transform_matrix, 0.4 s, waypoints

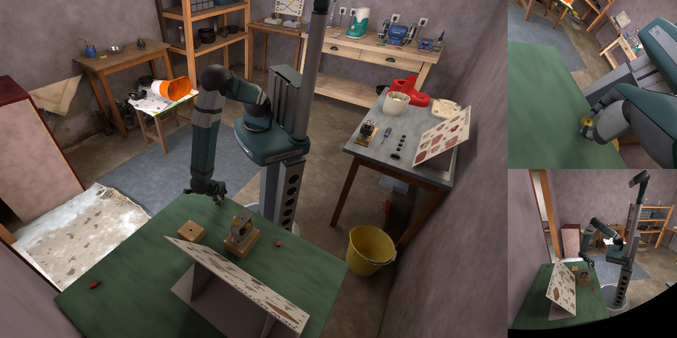R 306 172 17, -10 9 -99, -68 -73 0, 9, tips 15 30 124, 16 62 125, 6 44 70. Base. Camera 508 912 883, -33 -67 -67, -91 42 2
matrix: 0.722 -0.685 -0.101 0.306 -0.678 -0.729 0.095 0.172 -0.139 0.000 -0.990 0.017; gripper: 0.009; thumb: 0.015 0.030 0.124; index: 0.016 0.062 0.125; middle: 0.006 0.044 0.070
base: 0.000 0.000 0.000

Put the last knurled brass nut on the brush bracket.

matrix: 0.723 -0.684 -0.100 0.306 -0.677 -0.730 0.093 0.172 -0.137 0.000 -0.991 0.021; gripper: 0.000; thumb: 0.016 0.038 0.122; index: 0.017 0.053 0.123; middle: 0.006 0.044 0.066
